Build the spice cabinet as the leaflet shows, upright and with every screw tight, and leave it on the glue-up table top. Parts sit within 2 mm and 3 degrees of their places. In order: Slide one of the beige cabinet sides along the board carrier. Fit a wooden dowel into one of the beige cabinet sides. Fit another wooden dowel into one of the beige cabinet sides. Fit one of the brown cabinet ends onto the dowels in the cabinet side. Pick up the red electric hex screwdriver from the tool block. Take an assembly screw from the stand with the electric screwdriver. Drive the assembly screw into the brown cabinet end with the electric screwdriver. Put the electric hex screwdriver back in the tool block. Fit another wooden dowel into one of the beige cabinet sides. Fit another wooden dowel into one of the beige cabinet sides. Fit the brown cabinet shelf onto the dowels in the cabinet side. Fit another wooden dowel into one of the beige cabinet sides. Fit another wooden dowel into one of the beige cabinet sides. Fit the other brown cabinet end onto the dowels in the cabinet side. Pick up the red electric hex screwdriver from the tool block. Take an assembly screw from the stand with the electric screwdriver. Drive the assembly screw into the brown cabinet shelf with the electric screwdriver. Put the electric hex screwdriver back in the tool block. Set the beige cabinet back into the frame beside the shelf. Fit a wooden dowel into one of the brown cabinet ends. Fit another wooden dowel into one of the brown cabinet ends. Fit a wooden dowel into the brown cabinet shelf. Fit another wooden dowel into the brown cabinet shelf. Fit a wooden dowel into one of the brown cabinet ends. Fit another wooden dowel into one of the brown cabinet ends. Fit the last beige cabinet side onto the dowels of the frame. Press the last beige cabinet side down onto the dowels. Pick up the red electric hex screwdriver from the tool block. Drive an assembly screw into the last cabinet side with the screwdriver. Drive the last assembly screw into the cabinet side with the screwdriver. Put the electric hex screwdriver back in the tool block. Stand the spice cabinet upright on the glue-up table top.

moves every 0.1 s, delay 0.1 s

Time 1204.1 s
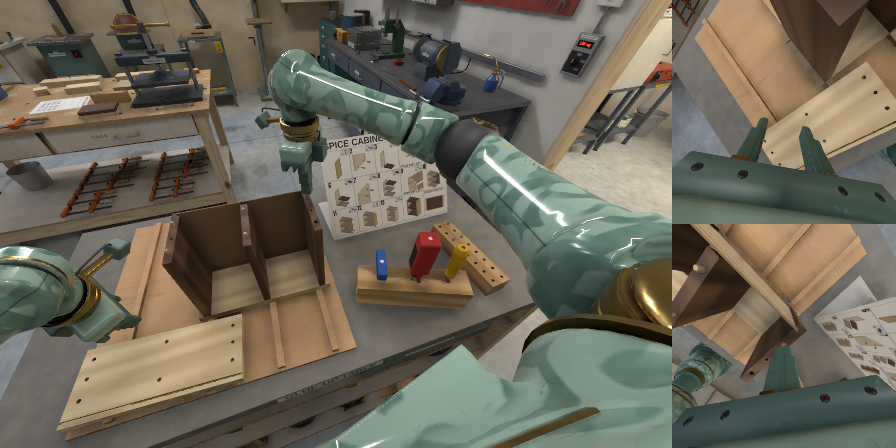C545 R484587364500600501523499597000e551549339 L403612306480592533577535447045e381572225 E470545

R502517499
R501520499
R501521499
R502521500
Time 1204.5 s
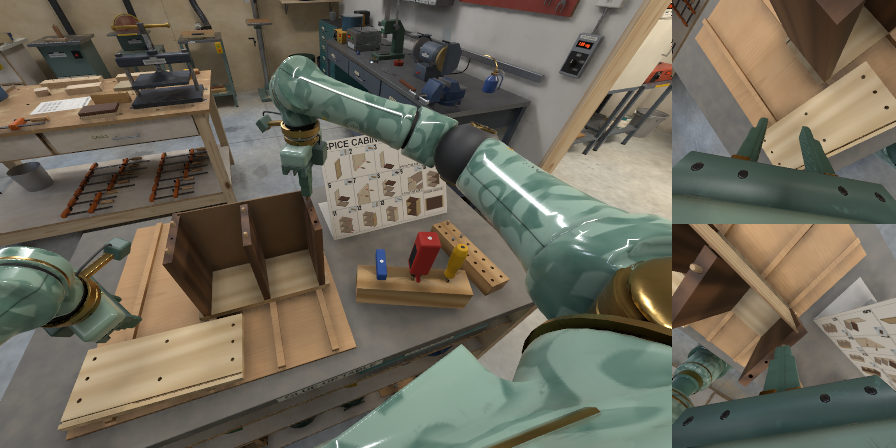C545 R484589364500600501523499597000e551551339 L403612307480592533577535447045e380573226 E470545

R502521500
hold
hold
R501512500
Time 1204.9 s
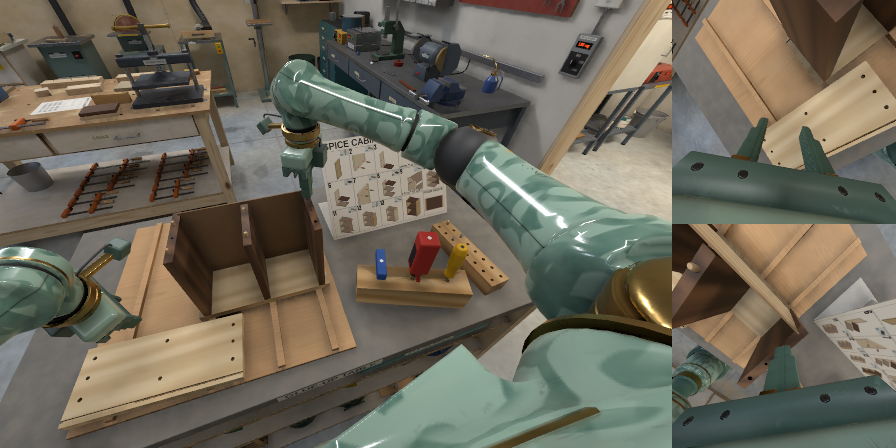C545 R484590365499600502523498597000e551551340 L403612307480592533577535447045e381573226 E470545

R503505501
R513496504
R525489508
R539491510
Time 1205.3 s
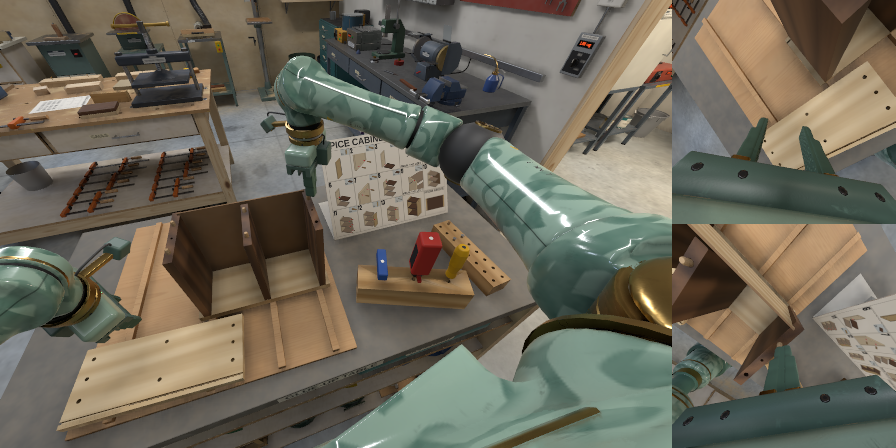C545 R488589365501600500523499597000e553550339 L403612306480592533577535447045e381572225 E470545

R549501512500500500518e537505496
R553513514e540513492
R551521514
R549524513
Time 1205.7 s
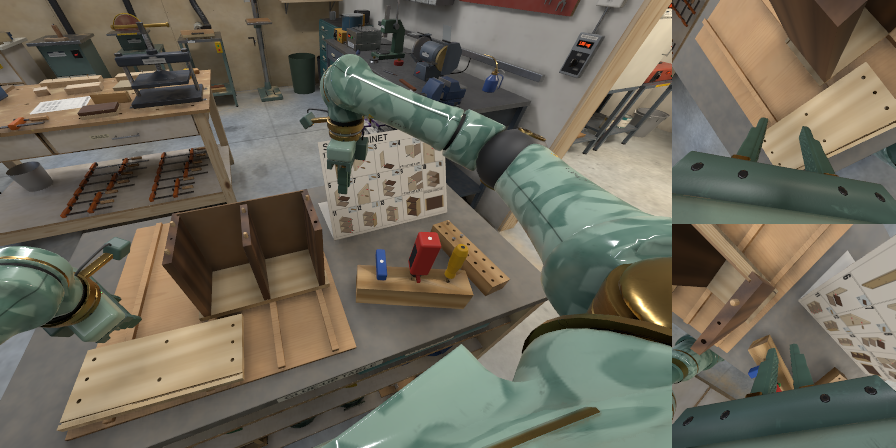C545 R510593371500600500523500597018e572553336 L403612306480592533577535447045e381572225 E470545

R549526513
R549526513
R548526513500500499500
R547525513
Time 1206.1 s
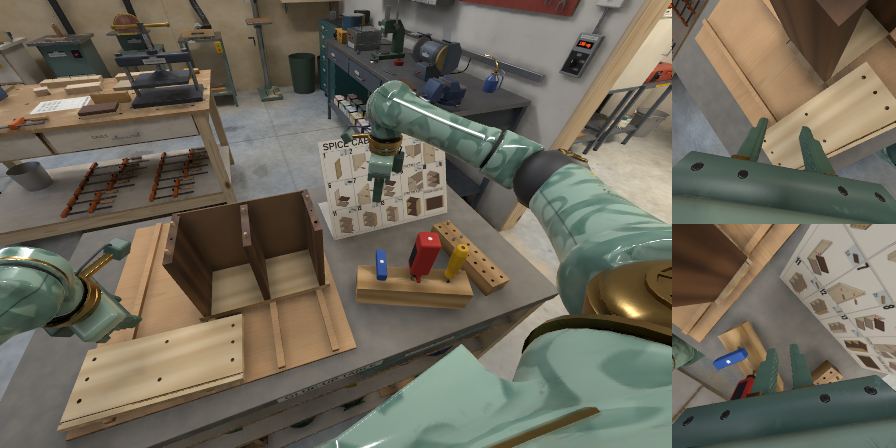C545 R531604377501600500523500597018e585558330 L403612306480592533577535447045e380573225 E470545

R548526513
R549526513
R548525513
R549526513
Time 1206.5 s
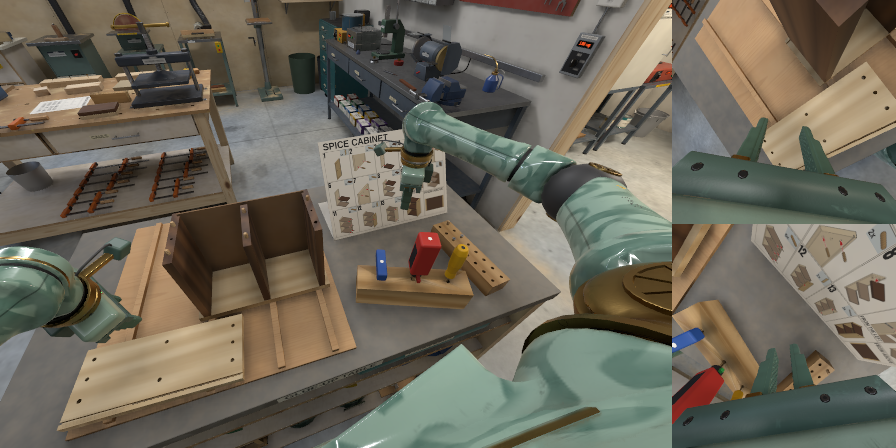C545 R549614382501600499523500597018e592560325 L403612306480592533577535447045e381573225 E470545

R548526513
R548525513
R548525513
R548526513
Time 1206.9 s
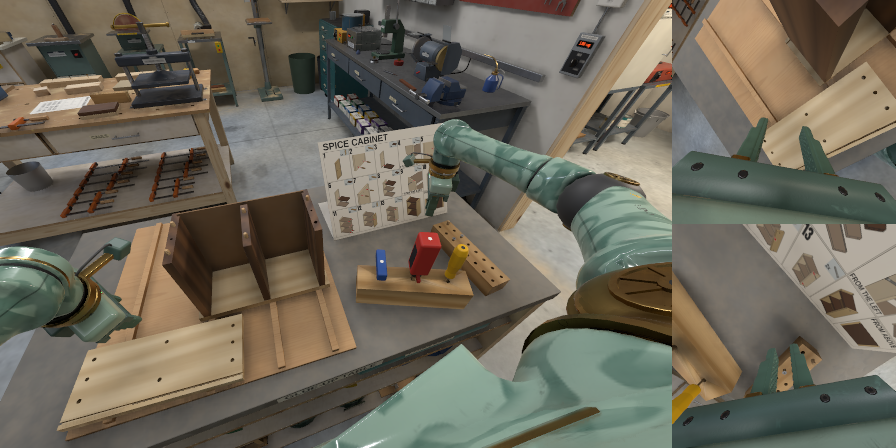C545 R572627388501600499523501597018e597562321 L403612306480592533577535447045e381573225 E470545

R546525512
R537520510
R527515508500500499500
R513507504
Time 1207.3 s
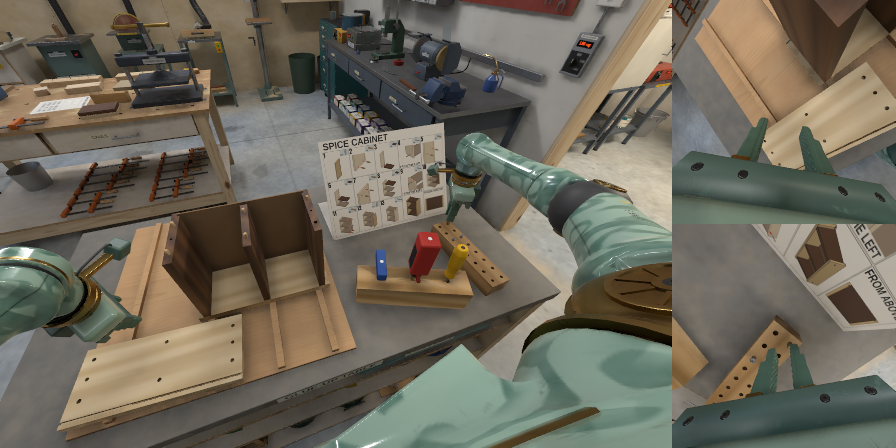C545 R588636392501600499523501597018e594565322 L403612306480592533577535447045e380573225 E470545

hold
R499499500
hold
hold
hold
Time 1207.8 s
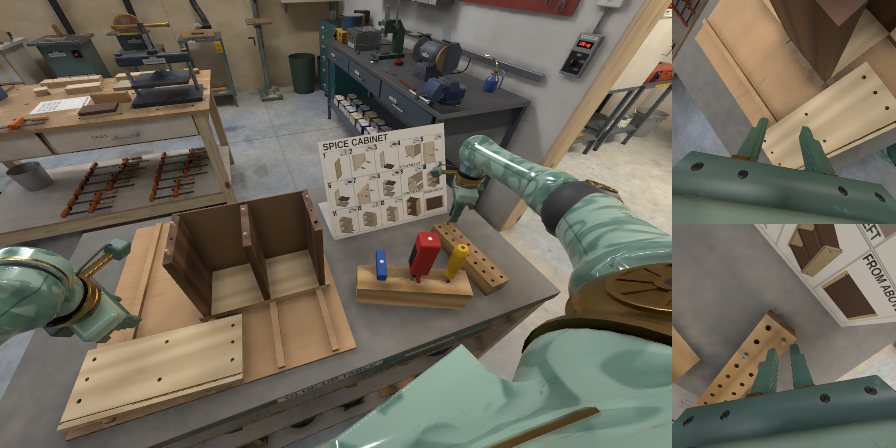C545 R589636393502600499523501597018e594565322 L403612306480592533577535447045e381573225 E470545

R499500500
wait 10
R499506501501500501500
R498512502501500502500
R498514501
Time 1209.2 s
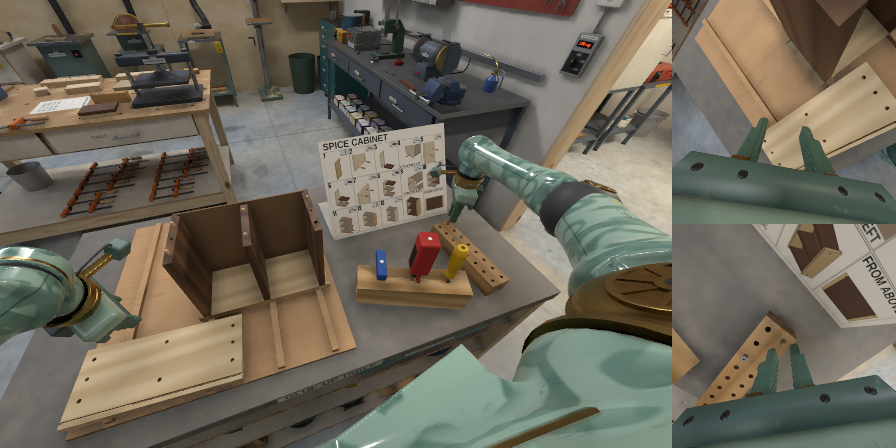C545 R589638393501600500523500597018e592566323 L403612306480592533577535447045e381573225 E470545

R499511500
R500507499
hold
hold
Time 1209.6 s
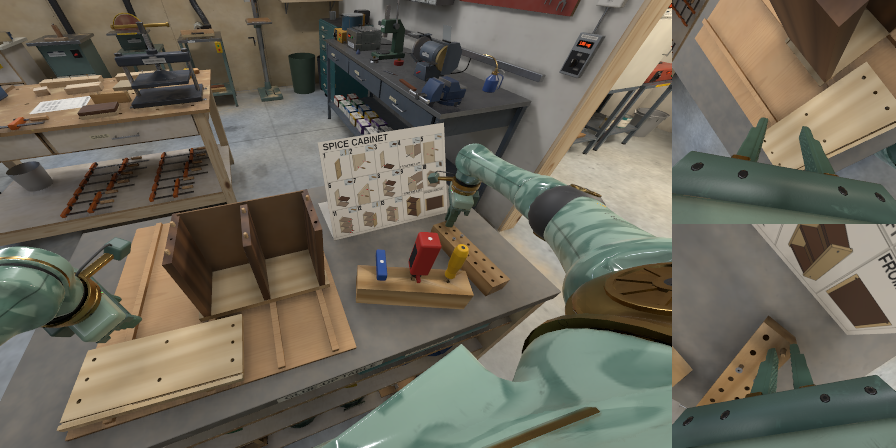C545 R588642393500600500523500597018e590568323 L403612306480592533577535447045e381573225 E470545

R500500500500500500482
hold
hold
hold
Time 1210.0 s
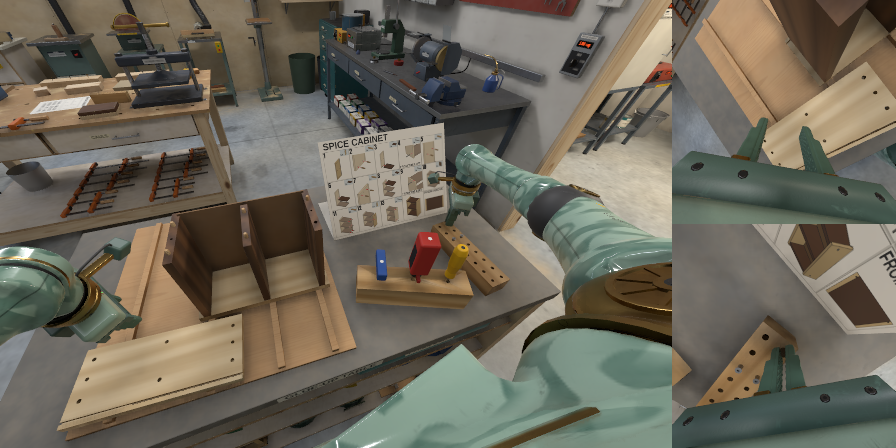C545 R588643394500600500523500597006e590568324 L403612306480592533577535447045e381573225 E470545

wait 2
R500489500
R500479500
R500474499
R500476499
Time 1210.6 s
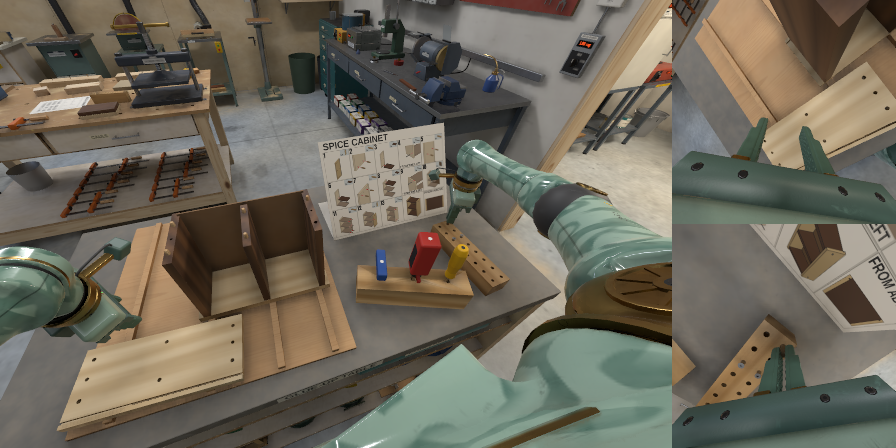C545 R588637394500600500523500597006e594565322 L403612306480592533577535447045e381573225 E470545

R500485499
hold
hold
R500499500
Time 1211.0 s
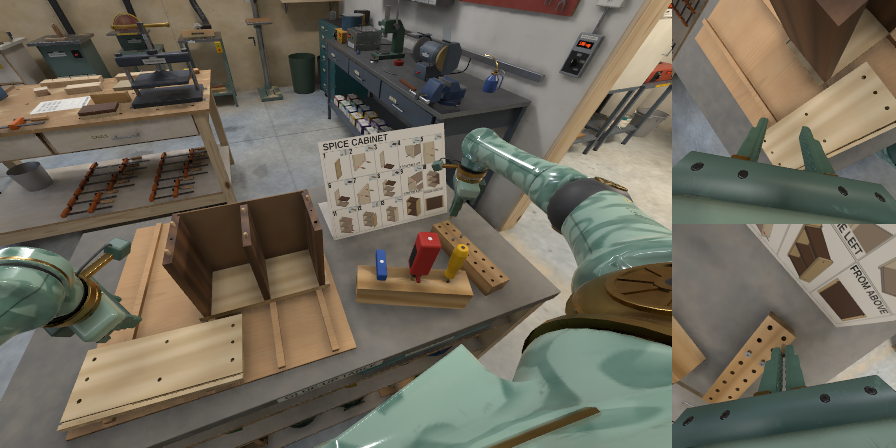C545 R588632393500600500524500597006e595564322 L403612306480592533577535447045e381573225 E470545

R500495500 L500496499
R500489500e499494498 L500489499e499486500
R500483500e497488498 L500482500e499476499
R500478499e497483498 L500476500e500472499
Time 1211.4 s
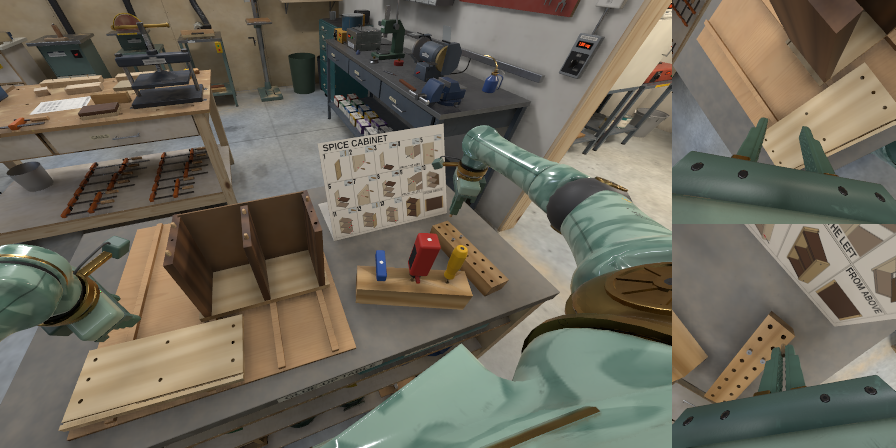C545 R588631394500600500524500597006e594564322 L403611307480592533577536447045e380571226 E470545

R500474499e500481498 L501474499e500472500
R500477499e499483498 L500477499e500476500
R500479500e498483499 L500479500e501478499
R500482500e497483499 L500482500e501479499
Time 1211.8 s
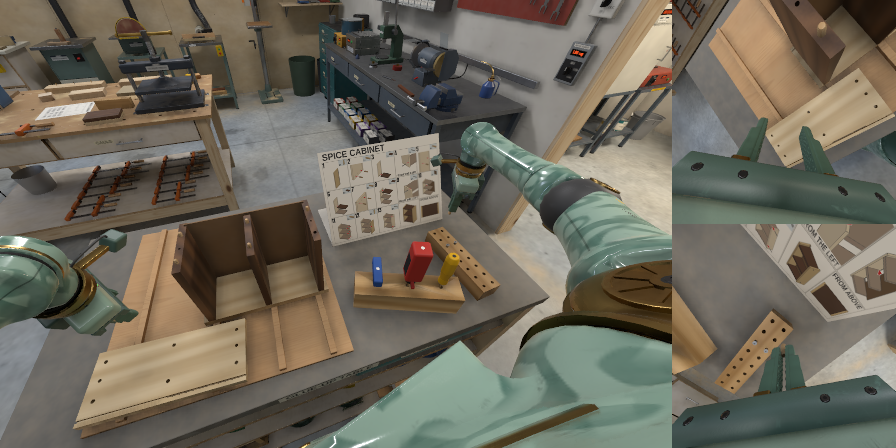C545 R587630395500600500523500597006e593565323 L402609308480592533577535447045e379568227 E470545

R500482500e498484499 L501483500e501479499
R500483499e498485499 L500483499e501481499
R500482500e498484499 L500482500e501481499
R500483500e498484499 L500483500e501481499
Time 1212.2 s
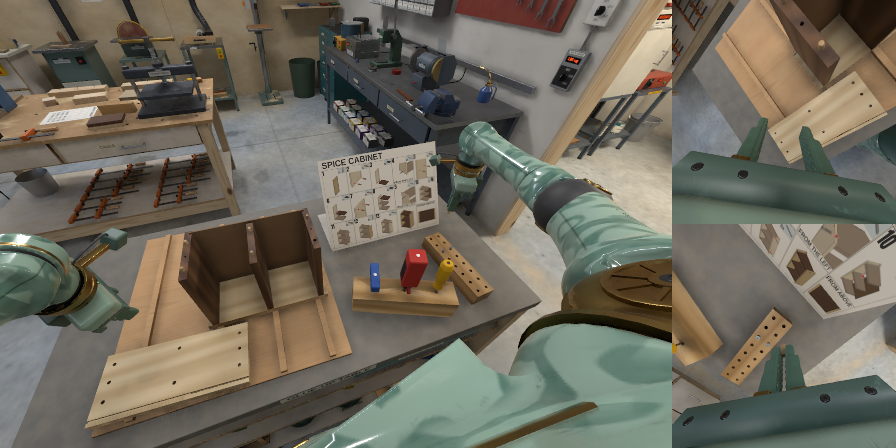C545 R587630396500600500524500597006e591566324 L401610309480592533577535447045e379568228 E470545

R500483500e498485499 L500483500e501481499
R500483499e498485499 L500483499e501481499
R500483499e498484499 L500483499e501481499
R500482500e498483499 L500482499e501480499
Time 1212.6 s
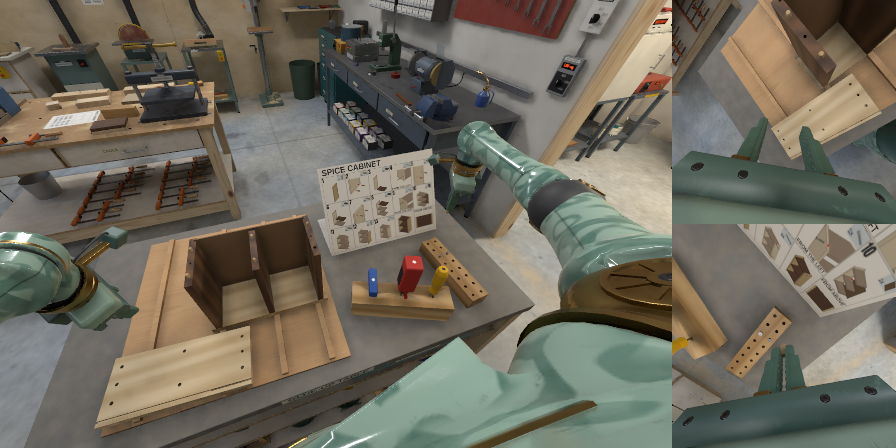C545 R586630397500600500524500597006e590566325 L401610310480592533577535447045e378567228 E470545

R500483500e497484499 L500483500e501481500
R500482500e497484499 L500482500e501480500
R500485500e496485499 L501485500e501481499
R500490500e495488500 L500489500e501484499
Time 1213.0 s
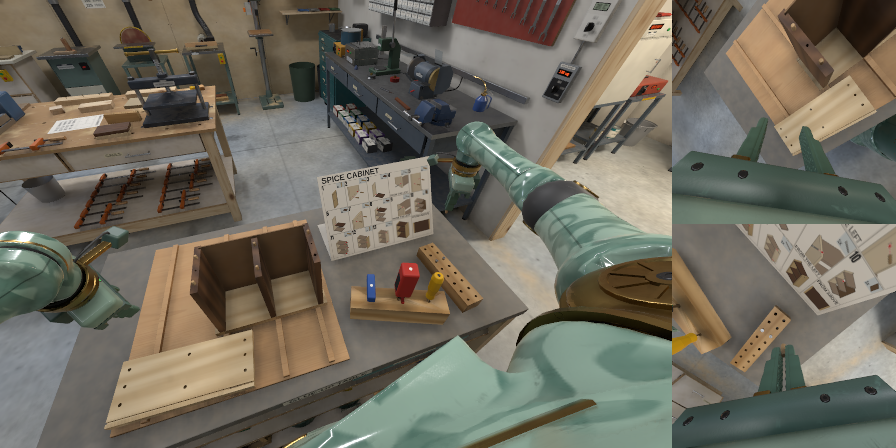C545 R586630398500600500523500597006e588568326 L401611311480592533577535447045e378568229 E470545

R500496499e497496499 L500496499
Re499500499
hold
L500499500
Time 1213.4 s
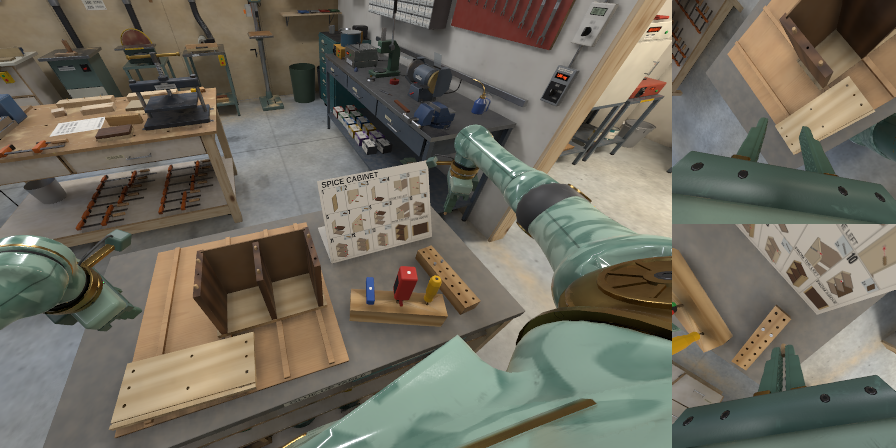C545 R586632398500600500524500597006e587568326 L401612311480592533577535447045e378567229 E470545

hold
R497499498
R487498493
R474496487
R460495480
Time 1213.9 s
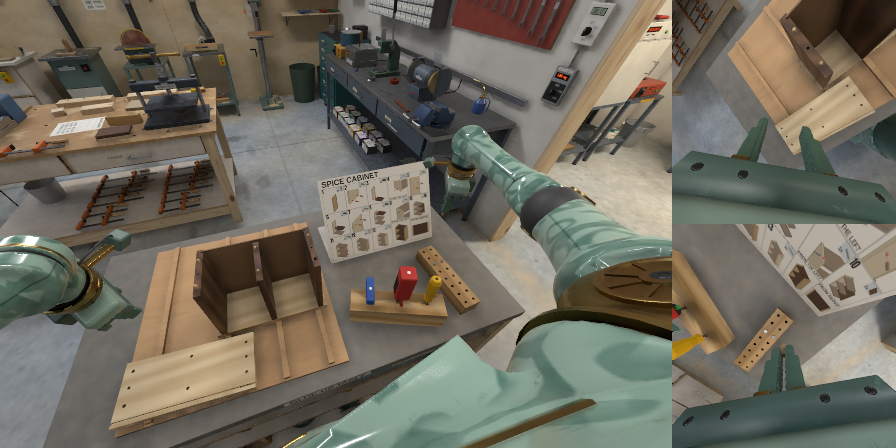C545 R580631395500600500524500597006e590570323 L401612311480592533577535447045e378567229 E470545

R452494476
R448494474
R447495474
R448495474
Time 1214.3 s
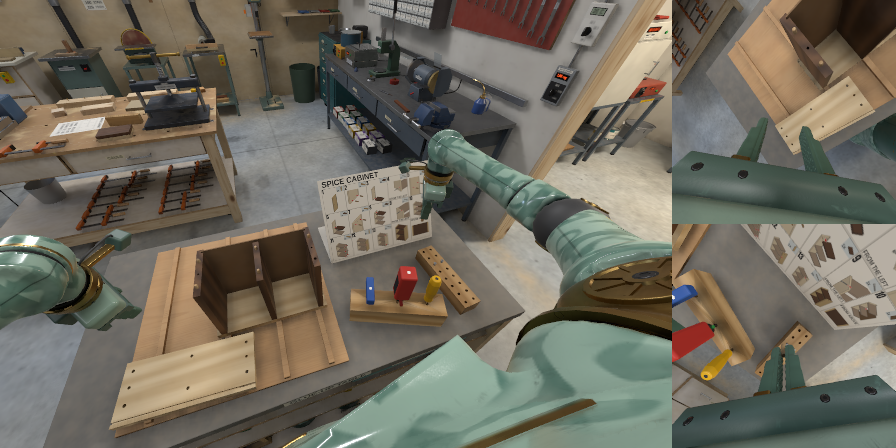C545 R559629385500600501524499597006e593572320 L401612311480592533577535447045e378567229 E470545

R449495474
R448495474
R448495474
R447494474
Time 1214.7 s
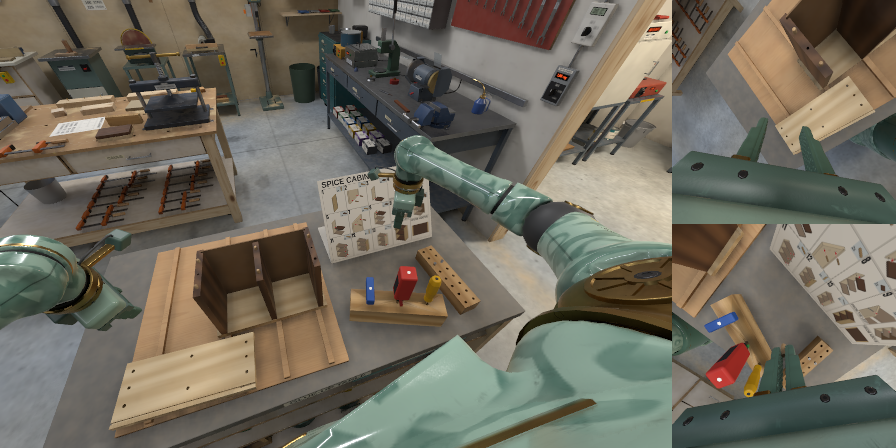C545 R540627376500600500524500597006e590574321 L401612311480592533577535447045e378567229 E470545

R448494475
R449495475
R449495475e470509508
R449494475e467508508
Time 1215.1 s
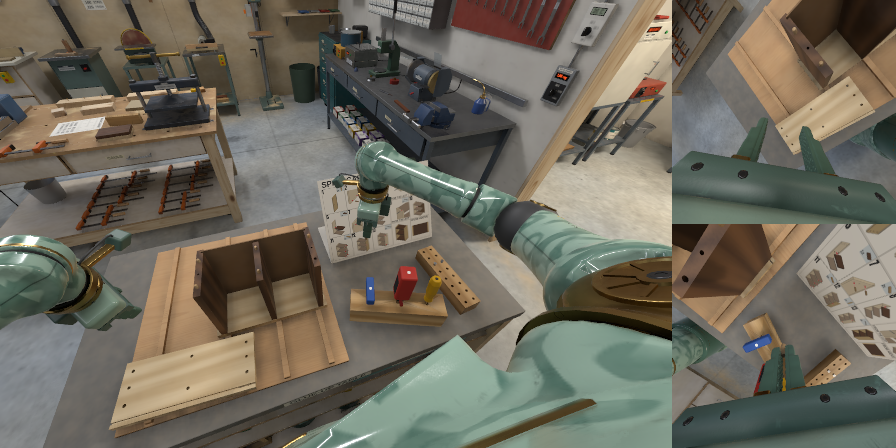C545 R515625364500600500524500597006e577577325 L401612311480592533577535447045e378567229 E470545

R449494474e465505508
R449494475e463503507
R453495477500500500500e463502506
R463496481e470501504
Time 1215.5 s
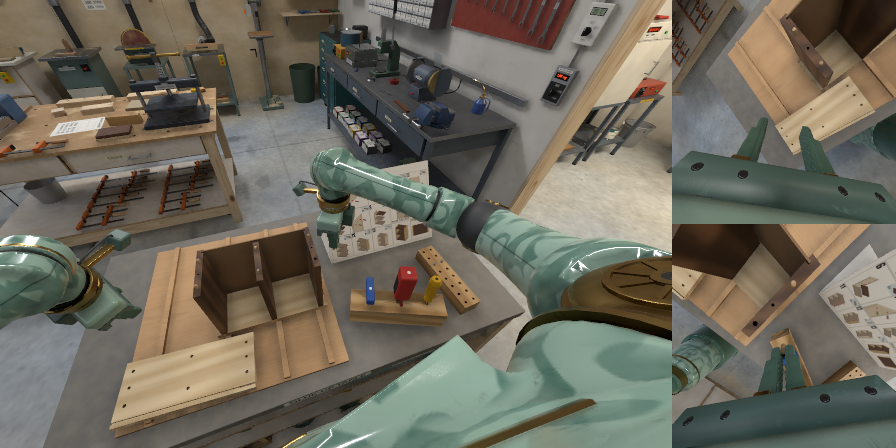C545 R494622354500600500524500597006e562579329 L401612311480592533577535447045e378567229 E470545

R476497487
R489498494
hold
hold
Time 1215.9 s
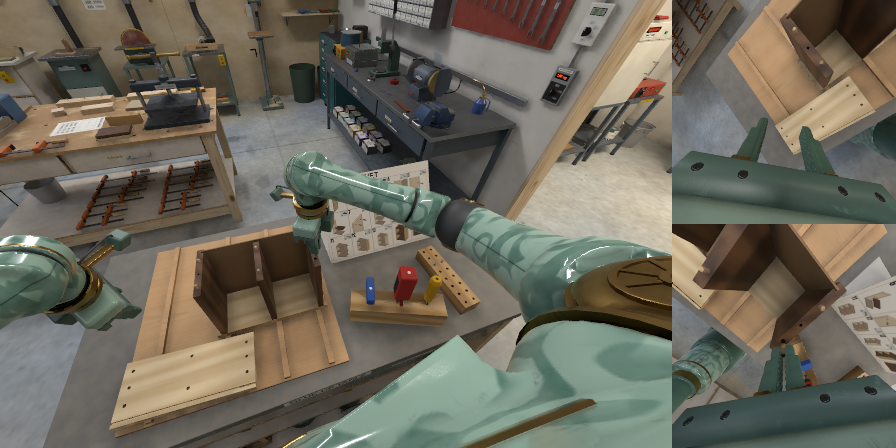C545 R487621350500600500524500597006e557579329 L401612311480592533577535447045e378567229 E470545

hold
hold
R500500499
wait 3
R500501500
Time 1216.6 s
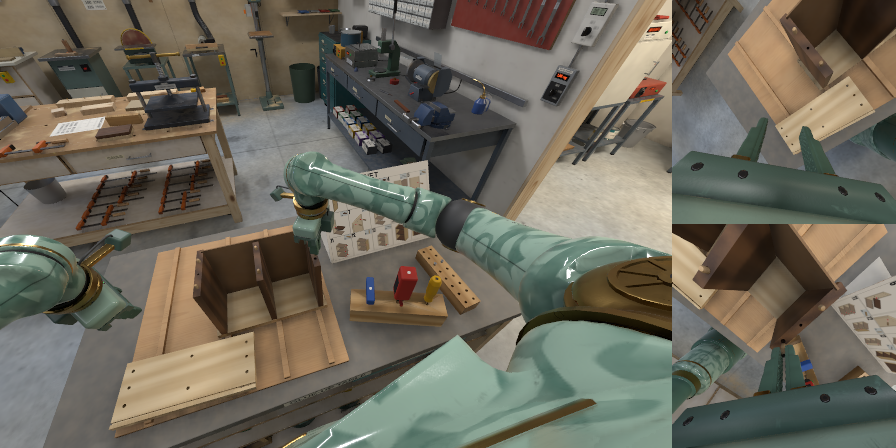C545 R487622350500600500524500597006e557579329 L401612311480592533577535447045e378567229 E470545

R500503500
R500505500
R499505499
R499505499
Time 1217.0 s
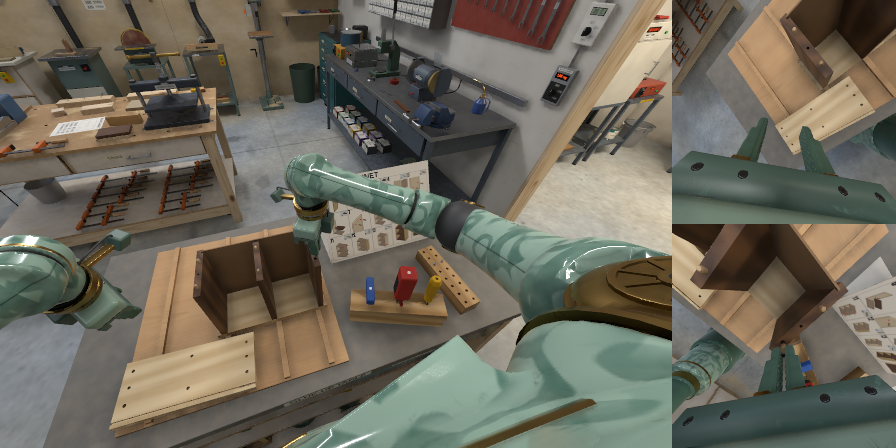C545 R487623350500600500524500597006e557580329 L401612311480592533577535447045e378567229 E470545

R500505500
R500506500
R500506500
R501505500
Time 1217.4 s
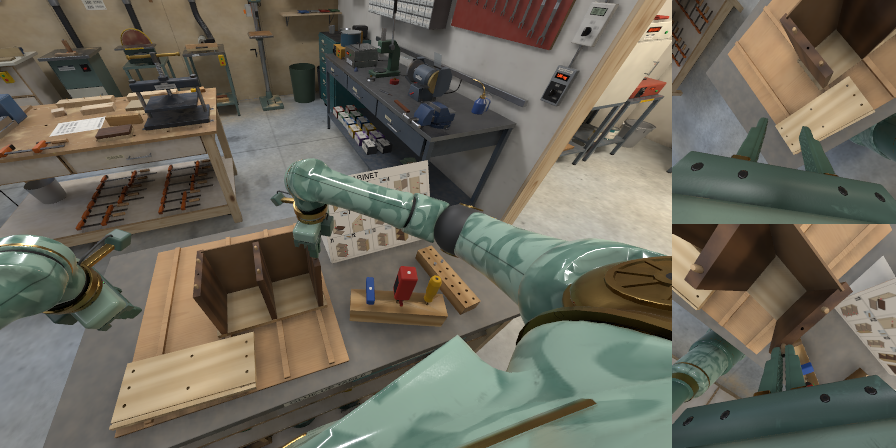C545 R487626350500600500524500597006e556582328 L401612311480592533577535447045e378567229 E470545

R501506500
R501507500
R500509500499500500500
R501509500
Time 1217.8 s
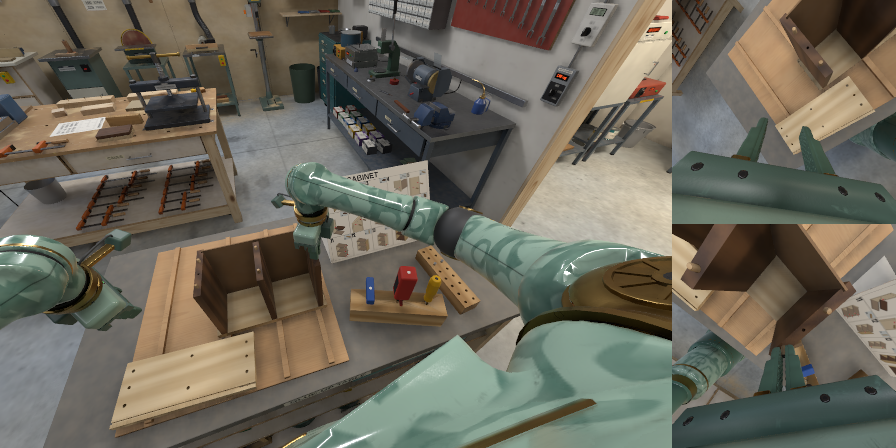C545 R487627350499600501524500597006e556582328 L401612311480592533577535447045e378567229 E470545

hold
R501499500500500500500
hold
hold
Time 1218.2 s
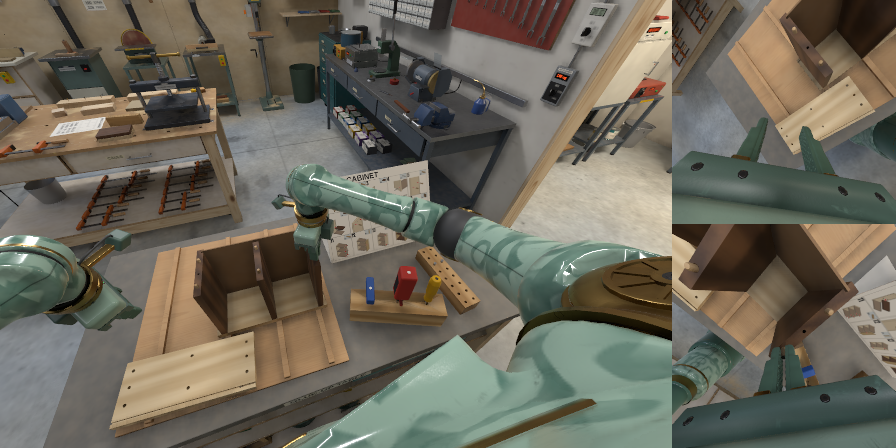C545 R487628350499600500524500597006e556582327 L401612311480592533577535447045e378567229 E470545

R500498500
hold
hold
R501498500500500500512
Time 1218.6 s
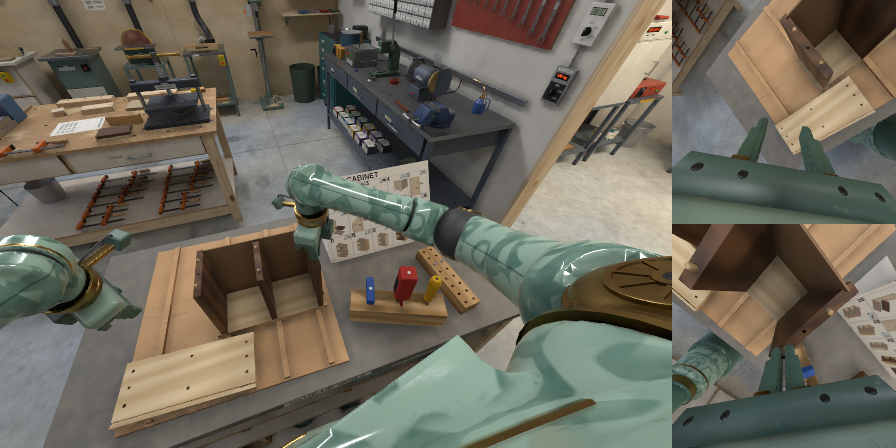C545 R487628350499600500523500597006e556582327 L401612311480592533577535447045e378567229 E470545

hold
hold
hold
R500495499
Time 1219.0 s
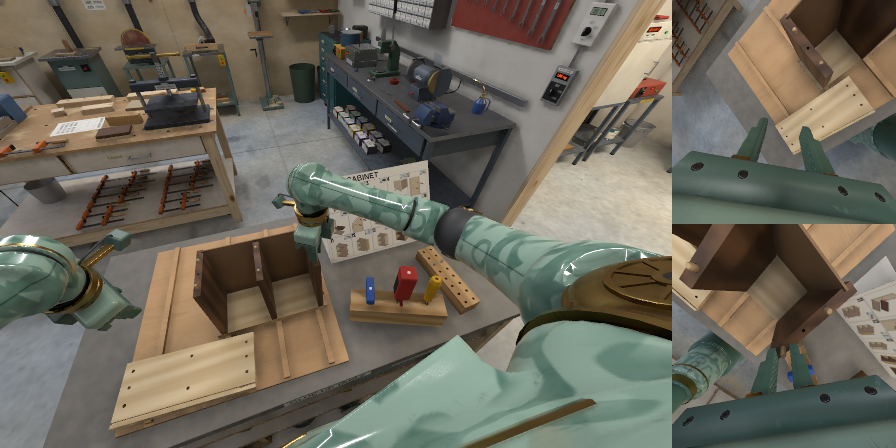C545 R487627350499600500523500597018e556582327 L401612311480592533577535447045e378567229 E470545

R500486499
R500484499
hold
hold
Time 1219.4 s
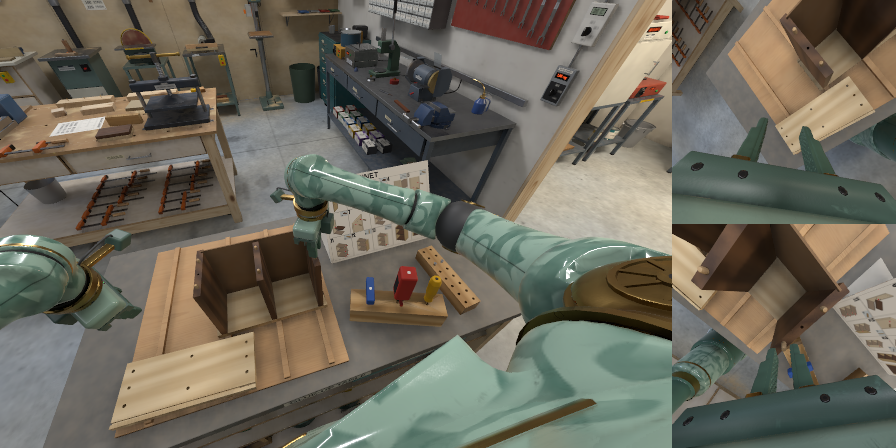C545 R487622350499600500523500597018e557579329 L401612311480592533577535447045e378567229 E470545

hold
R500500500500500500482
hold
hold
hold
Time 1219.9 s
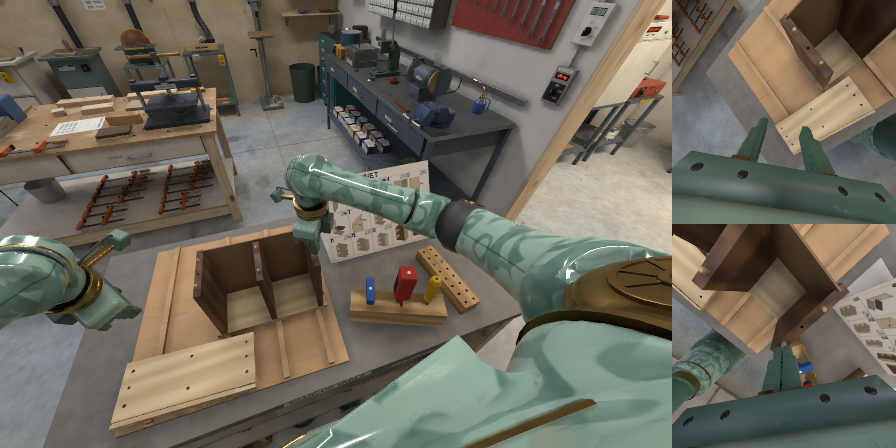C545 R487623350499600500523500597000e557580329 L401612311480592533577535447045e378567229 E470545

hold
R501503499
R501506499
R500508500
R500509500
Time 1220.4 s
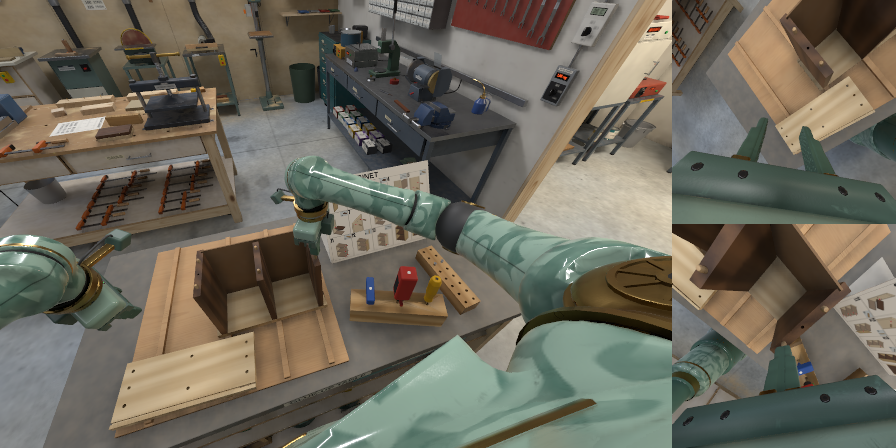C545 R487624350499600500523500597000e557581328 L401612311480592533577535447045e378567229 E470545

R500512500
R501517500
R501519500
R501520500
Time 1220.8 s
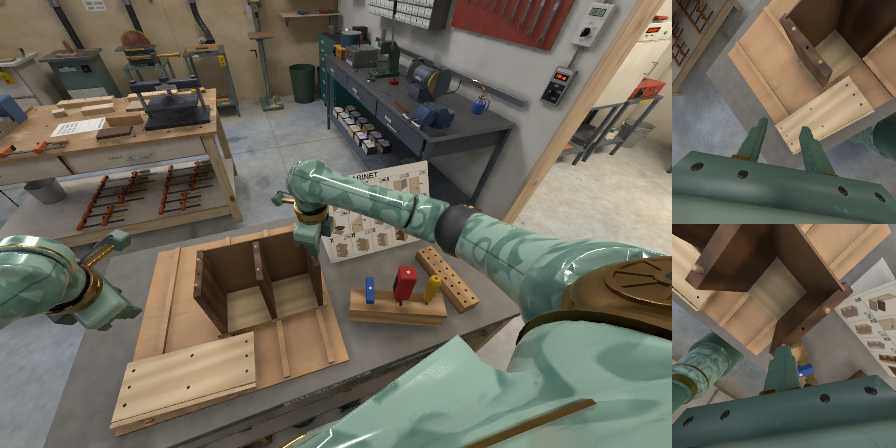C545 R487626351498600501523500597000e556582329 L401612311480592533577536447045e378567230 E470545

R501520500
R501519500
hold
R501518499
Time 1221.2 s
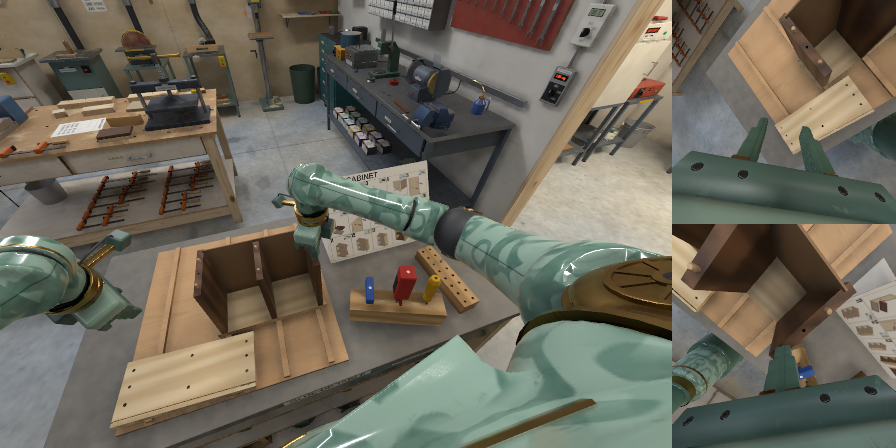C545 R487627351498600501523499597000e556582328 L400612311480592533577536447045e378567230 E470545

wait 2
R501512500 L501509498504503503500
R501506500 L503520493508506506500
R500495500500499499500 L505532486513509509500
R497483501503497501500e499495503 L506537482517511512540
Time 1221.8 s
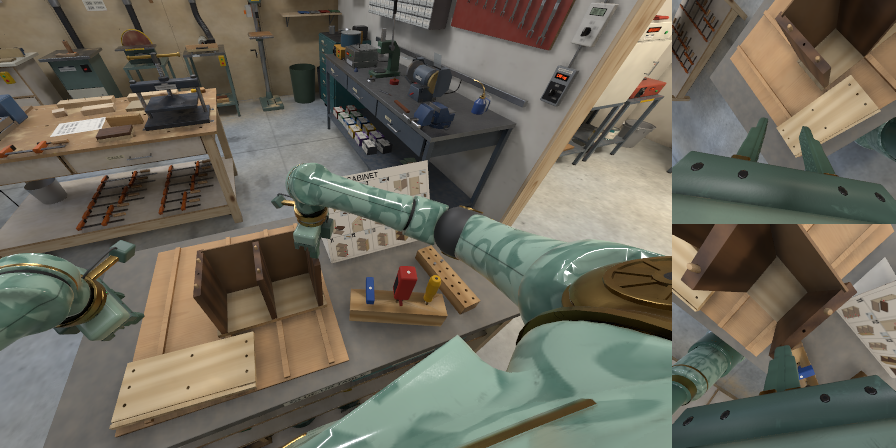C545 R487627350499600500523500597000e556581328 L401618308477588541572544446045e378572221 E470545

R489472502509492504500e498495503 L509540478519513514540
R482468503514487506500e495496502 L510540476519513515540
R478469504517484506500 L510541476519512515526
R479472505517484506500 L509541477519511516500
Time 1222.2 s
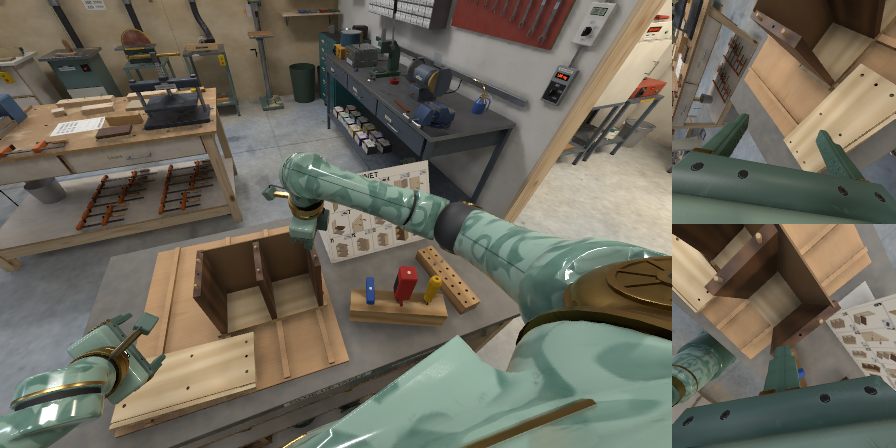C545 R481616352492599515510486599000e555580329 L405635299470568567550571450108e381582203 E470545

R482481505515487505500 L509542477518511516500e517522474
R487490503511491503500 L510542476518510517500e519522481
R494497501506495502500 L510541475518510517500e523525487
L511540475518509517500e527527493
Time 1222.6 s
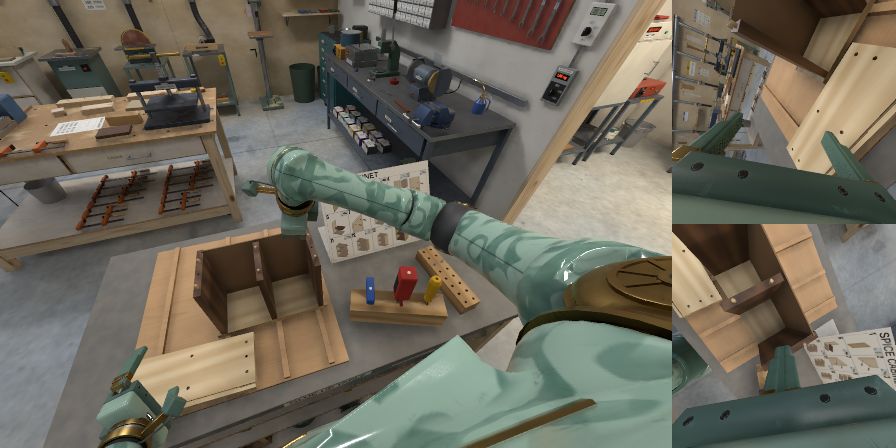C545 R475609353483593531495468594000e553581328 L408653289469540586523591466110e390592194 E470545

L510532480515508514500
R500500500 L509522486511506511500
L505511493506503506500
hold
